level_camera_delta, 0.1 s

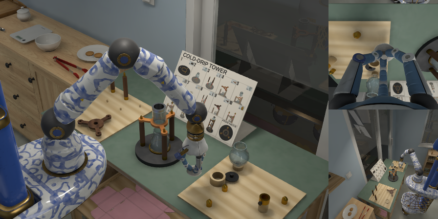R 96 1138 1252, 0 100 1, -28 -1 96, 9, tips 0 -10 146, 12 7 146, -12 7 146. Base. Camera 1256, -1 57 82, 100 1 0

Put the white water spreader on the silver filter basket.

R483457532500500501491t500514492i482490489m518490488 B500500500
